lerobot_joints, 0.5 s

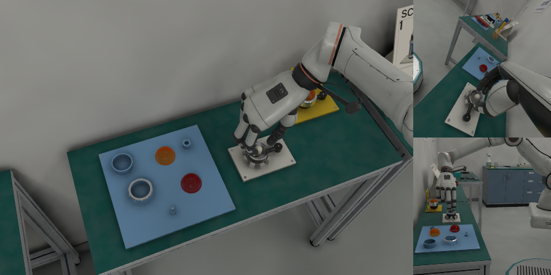R joints -9 42 73 10 93 -142, 642 216 73, 0 0 -100, -35 94 0, 30, tips 21 41 177, 34 92 178, 9 92 178, -14 57 93, -31 56 84. Torso joints 396. Camera 147 393 880, 53 -4 -84, -2 -100 4
{"j1.pos": -8.5, "j2.pos": 41.6, "j3.pos": 72.6, "j4.pos": 9.5, "j5.pos": 92.8, "j6.pos": -141.9, "grip.pos": 22, "thumb_x.pos": 21.3, "thumb_y.pos": 41.0, "thumb_z.pos": 176.7, "index_x.pos": 33.9, "index_y.pos": 92.4, "index_z.pos": 178.1, "middle_x.pos": 8.5, "middle_y.pos": 92.2, "middle_z.pos": 177.8, "ring_x.pos": -13.8, "ring_y.pos": 57.4, "ring_z.pos": 93.3, "little_x.pos": -30.6, "little_y.pos": 55.8, "little_z.pos": 84.1, "t1.pos": 396.1}

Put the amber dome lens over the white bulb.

{"j1.pos": -12.5, "j2.pos": 41.9, "j3.pos": 68.7, "j4.pos": 9.6, "j5.pos": 93.5, "j6.pos": -137.1, "grip.pos": 41, "thumb_x.pos": 21.3, "thumb_y.pos": 27.5, "thumb_z.pos": 176.8, "index_x.pos": 33.8, "index_y.pos": 104.7, "index_z.pos": 178.0, "middle_x.pos": 8.5, "middle_y.pos": 105.5, "middle_z.pos": 177.8, "ring_x.pos": -13.9, "ring_y.pos": 57.7, "ring_z.pos": 93.0, "little_x.pos": -30.3, "little_y.pos": 55.9, "little_z.pos": 84.2, "t1.pos": 396.1}
